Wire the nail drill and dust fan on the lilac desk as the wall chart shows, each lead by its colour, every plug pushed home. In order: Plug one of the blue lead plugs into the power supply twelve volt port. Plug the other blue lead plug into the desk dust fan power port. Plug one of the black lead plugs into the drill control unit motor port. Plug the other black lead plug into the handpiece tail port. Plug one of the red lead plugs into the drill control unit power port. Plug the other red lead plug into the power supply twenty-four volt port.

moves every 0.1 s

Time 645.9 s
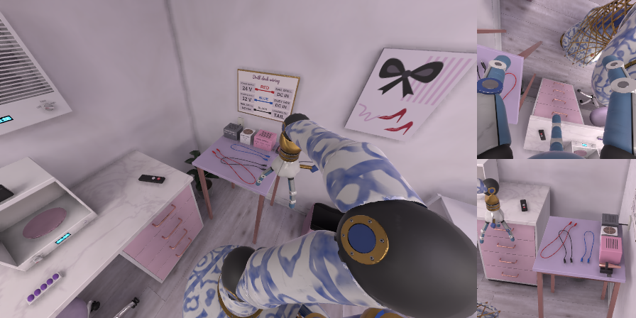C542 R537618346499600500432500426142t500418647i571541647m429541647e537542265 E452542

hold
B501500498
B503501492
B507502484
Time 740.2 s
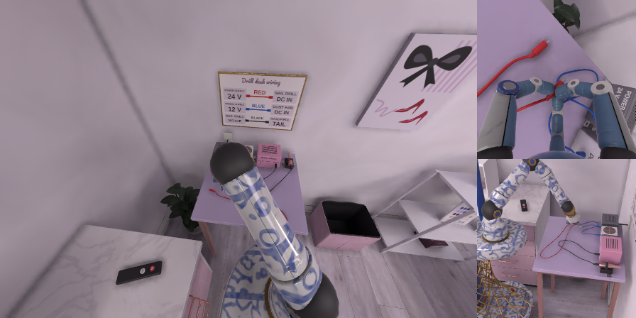C546 R476675381448579532510469594005t500487633i506504628m490508633e496564309 E504546

R527490504507512512500i501500501m505495495e514495506
R530492505508513511500e512498507
R532494506508514510500t500503498i502501502m504496497e510501508
R533495506508515509500e508503508
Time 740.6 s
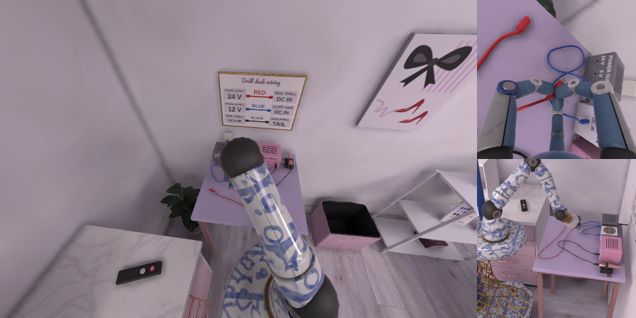C546 R489671384444566551534462586006t500487633i507504628m490508633e501563312 E504546

R533497507507517507500e505503507
R532498507506518505500i500500501m504495496e502504505
R530499508505518503500i499500500e499504503
R528500508503519502500t500504497i499500499m505495495e497503501
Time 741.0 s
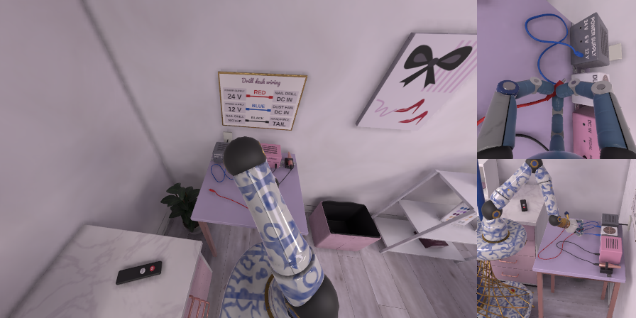C546 R503670388456558569557459571006t500487633i507504629m490508633e503564314 E504546

R527501508502520501500e495502499
R525501508501520500500e493502497
R522501509500519500500i499499500e491502496
R521502509500519499500m506495495
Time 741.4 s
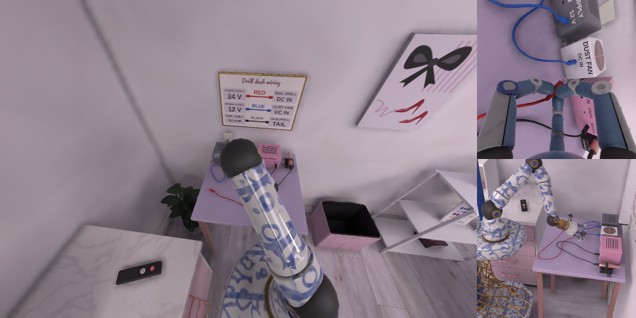C546 R514671392476557579575459552006t500487633i507504628m490508633e500565314 E504546

R519503509499520499500
R518503510498520499500i498499499
R517503512498520499500
R518504514498519500500
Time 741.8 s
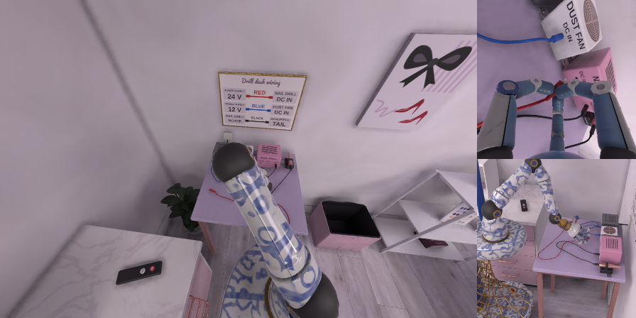C546 R523673396500559581586459530005t500487633i506503627m490508633e496567312 E504546

R519507518498515500500
R519509521499511500500
R514509520499506500500i500500501m505494495
R508507516e500513509
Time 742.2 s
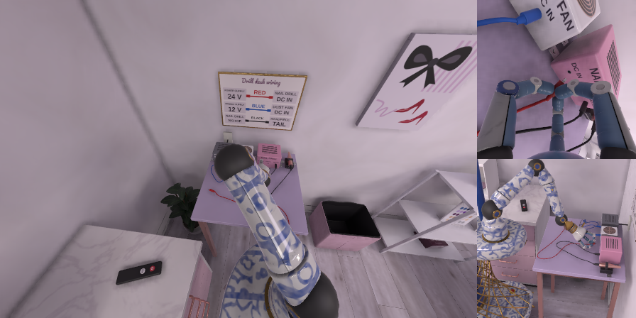C546 R530676405510560579590460518005t500487633i506503627m490508633e497571316 E504546

R503504509e498509505
Rt500503498i502501502m503495497e498503501
hold
hold
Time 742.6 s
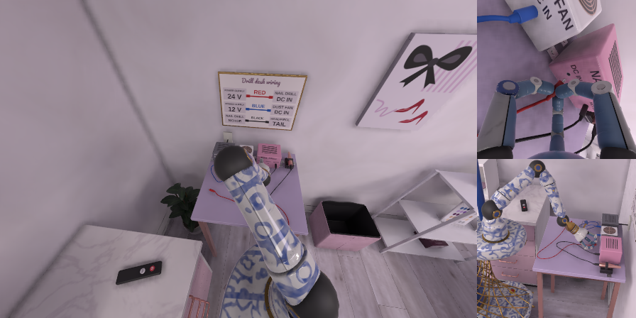C546 R530677406510560579590460519006t500487633i507504628m490508633e496573317 E504546

Ri501501501
R500499502
R500499504
R501499504i499500500
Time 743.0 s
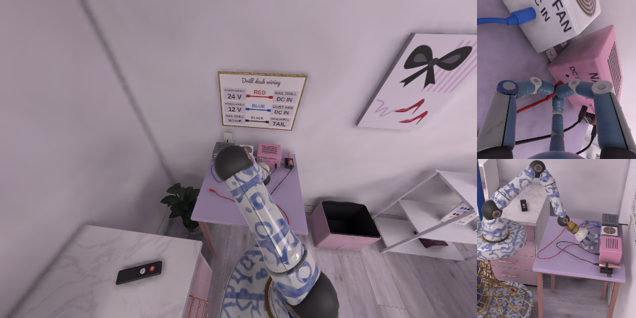C546 R530677407510560579590460519006t500487633i507504628m490508633e496573318 E504546

R501500504501500499500
R500499504
R500499504
R501500503
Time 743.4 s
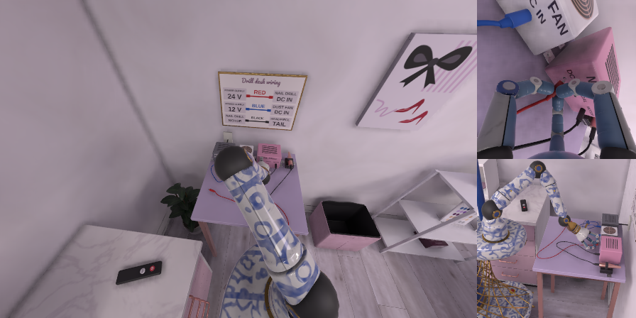C546 R531676409511560580589459518006t500487633i507504628m490508633e496574318 E504546

hold
R500501501
R501501501
hold
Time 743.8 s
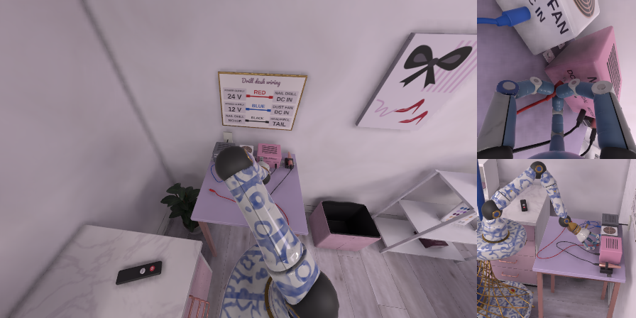C546 R531677409511560580589459518006t500487633i507504628m490508633e496575319 E504546

R501500501
R501500502
R501501502
R501501501
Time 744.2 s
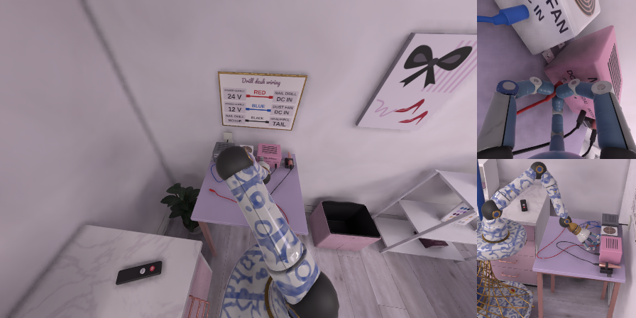C546 R531677410511560580589459518006t500487633i507504628m490508633e497575319 E504546

R501500501i501500501m504496496
R501500502
R500500500i500500501m505496496
Rt500504498
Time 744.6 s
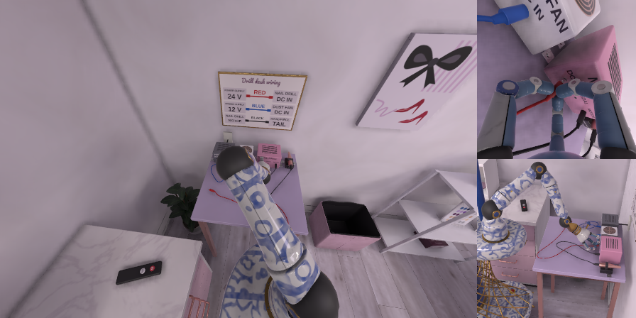C546 R531678410511560580589459518006t500487633i507504628m490508633e497575319 E504546

hold
hold
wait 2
R500497501t500503498i500500501m504496496
R500495502500501500500m505495496
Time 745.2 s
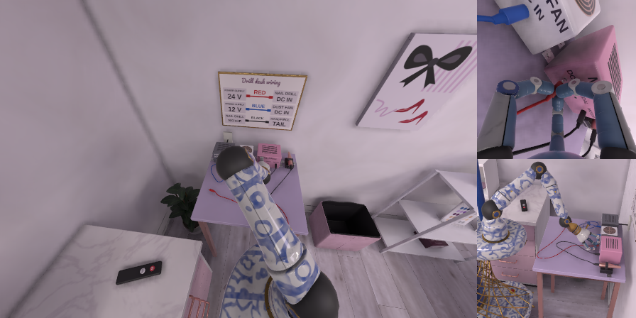C546 R531677410511560580589459518006t500487633i507504628m490508633e497575319 E504546

R500495503503501500500t500504497i499500500m506495495
R499496504506500500500t500505497i498499499m507495495
R500497506505500499500t500506497i497498498m508494494
R500498507503500499500
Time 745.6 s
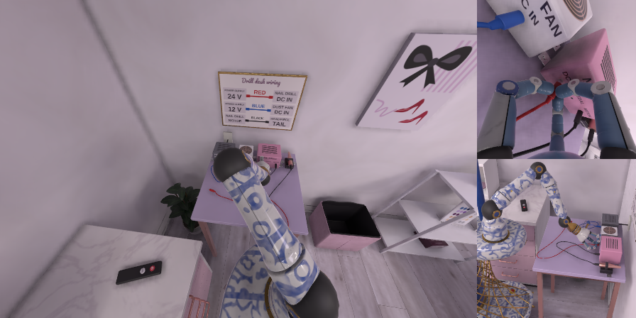C546 R531676411512556582589458516006t500487633i506503628m490508633e495577319 E504546

R500499506502500500500t500506496
Ri500500501
hold
hold
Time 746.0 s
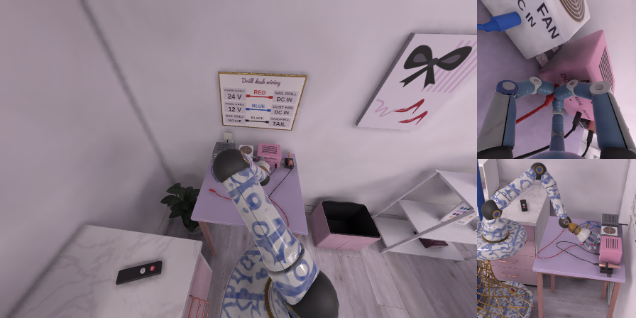C546 R531676412512554583589457515005t500487633i505503627m490509633e494577319 E504546

R500499504506500500500t500507496m509492493
R499499505511500499500
R499499504509500499500
Rt500507495m509491492
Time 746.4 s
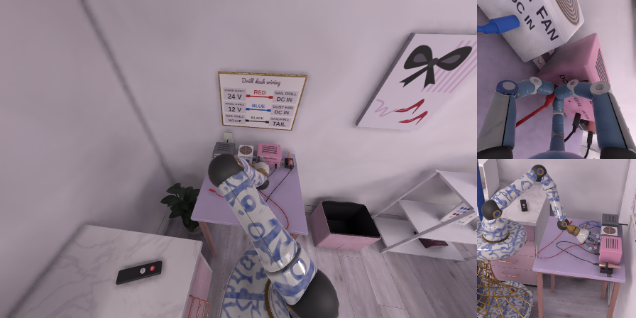C546 R531675412513546588589456511005t500487633i505503628m490509633e491582319 E504546

hold
hold
R500500504
R500500506501500500500
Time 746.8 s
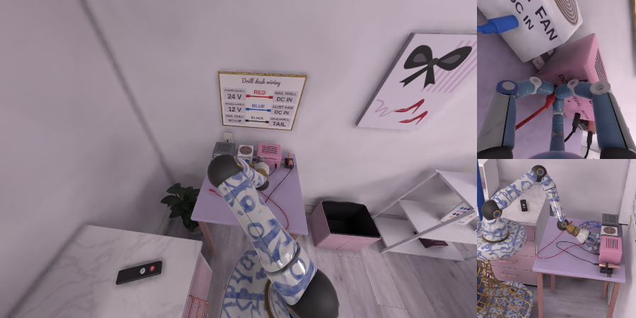C546 R531675412513546588589455510006t500487632i505503628m490509633e491583320 E504546

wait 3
R500500502t500504498m504495496
R500500501t500500501m501500500
R500500500t500499500i501501500m499500500
R499501498501500500500t500498500i502501500m498501500
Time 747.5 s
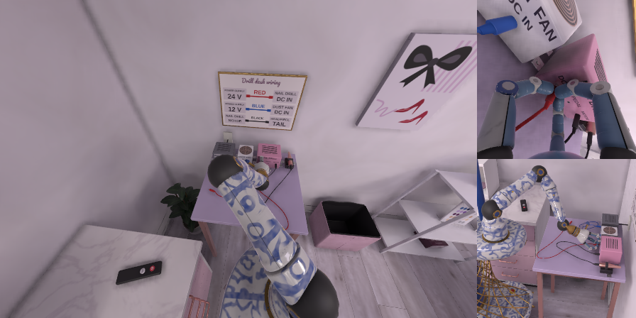C546 R531675413513545589589455510006t500486633i506503628m490509633e490583320 E504546

R498504491506499499500t500497500i503502500m497501500e486516497
R497505486512499498500t500497500i503502500m497501500
R497505488515499497500t500497500i503502500m497502500
R499505492515500498500t500504500i502501505m502496500
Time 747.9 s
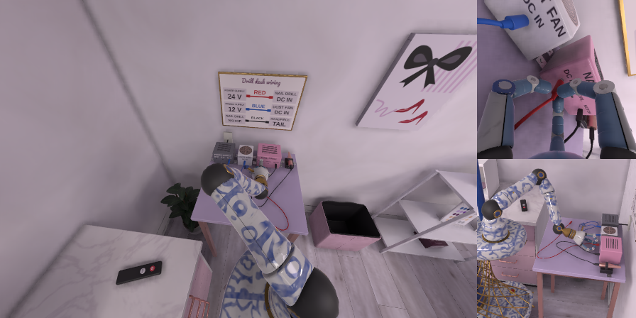C546 R531677409512532594588452505014t500483633i509505628m487511633e484592318 E504546

R500503497510500499500t500506500i505502505m503495500
R500501500504500499500i504502503
Rt500505500m504496500
R500500501t500505500m502498500
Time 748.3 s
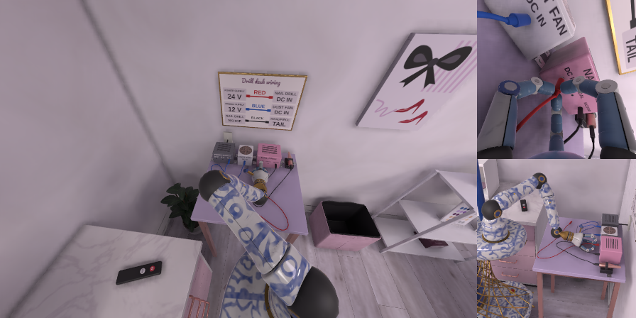C546 R530677408513524596587451500009t500489633i513508632m490506633e482598318 E504546

Rt500500499m501500499
R501499502t500503497i494497497m506497496
R501499504m506496496
R501498505
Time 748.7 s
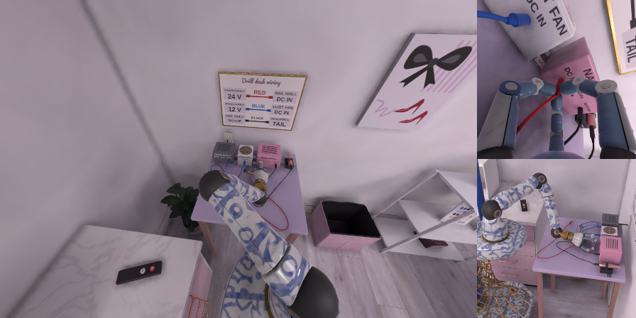C546 R530677408513524596587451500007t500490632i512507632m491506632e482598319 E504546

R501498507
R502498508
R502498510
R502498511
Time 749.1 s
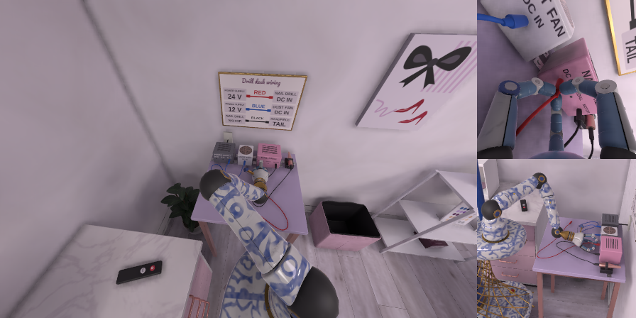C546 R531677410513524596587451500007t500490631i512507632m491505632e483598320 E504546

R502499510
R502499511
hold
R501499510
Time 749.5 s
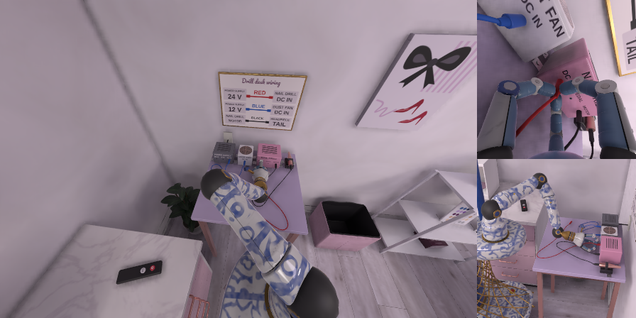C546 R531677411513524596587451501007t500489630i512507631m490505631e483598320 E504546

R500499506
R500499503
R500499503
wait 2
R500499502
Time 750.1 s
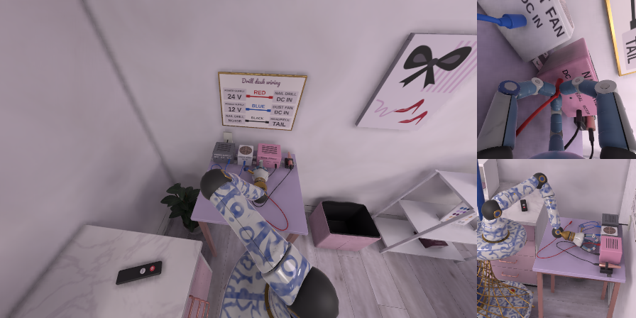C546 R531677410513524596587451500007t500490631i512507632m490505632e483598320 E504546

R500499500e496502497
R500499499e496502497
R499500498e499500499
Re500499500
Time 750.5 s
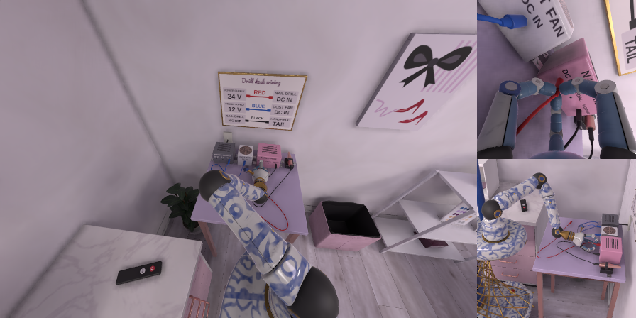C546 R531676409513524596587451500006t500490632i512507632m491505633e482598319 E504546

R500500499t500504498i495497497m506497496
Ri494497496m507497495
Rt500505497i494496496m508496495
Ri493496495m508496494
Rt500506496i492495494m509495493
Ri491495494m510495493
R500499499t500507495m510494492
Ri490494493m511494491
Rt500508494i489493492m512493490
Rt500509494m513493490
Ri488493491m513493489
Rt500508495i489494492m511494491
Rt500500497i496497496m504498495
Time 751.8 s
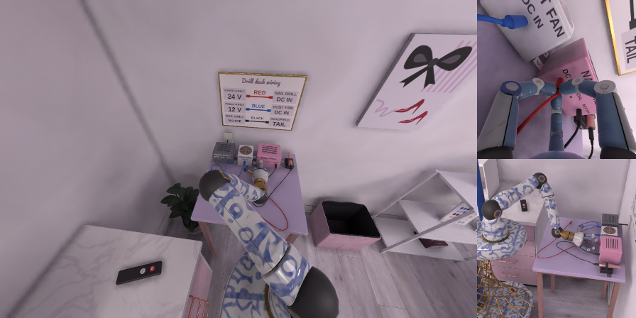C546 R531677409513524596587451500006t500491632i512507632m491505633e482598318 E504546

Rt500492499i503501499m495503498
R500499499t500490500i506503500m492505499
R499499497t500491501i507504501m491506501
R499498496t500496501i504503501m495503501
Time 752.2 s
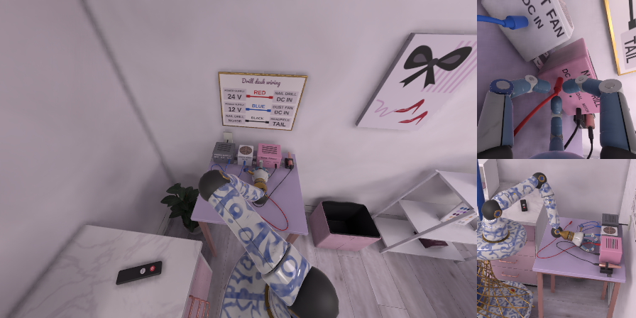C546 R530676408513524596587451500023t500480632i517510632m483510632e482598318 E504546

R499497493i501501501m498501501
R499496491
R495492486499498500500t500495500i504502500m496503500
R490486480497495501500t500491501i508504500m492505500
